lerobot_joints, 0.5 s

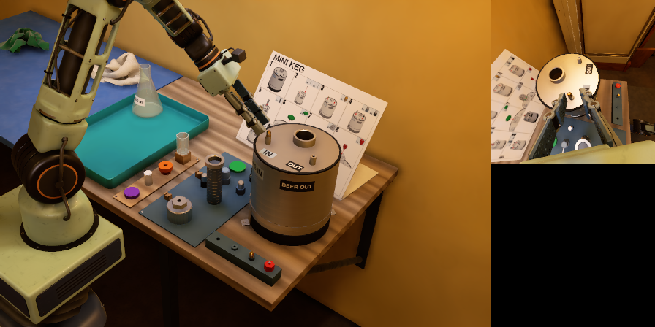R joints 20 21 31 114 -66 57 -62, 530 -117 1081, 27 -60 -75, -92 -40 -1, 32. Torso joints 399. Base. Camera -428 -765 1813, 65 46 -60, 60 -79 5
{"j1.pos": 19.7, "j2.pos": 21.0, "j3.pos": 31.1, "j4.pos": 114.4, "j5.pos": -65.6, "j6.pos": 57.0, "j7.pos": -61.6, "grip.pos": 23, "t1.pos": 399.3, "forward.pos": 0.0, "left.pos": 0.0, "turn_left.pos": 0.0}

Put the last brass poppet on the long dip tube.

{"j1.pos": 17.3, "j2.pos": 12.1, "j3.pos": 32.9, "j4.pos": 127.1, "j5.pos": -59.2, "j6.pos": 58.5, "j7.pos": -52.8, "grip.pos": 23, "t1.pos": 399.2, "forward.pos": 0.0, "left.pos": -0.1, "turn_left.pos": 0.0}
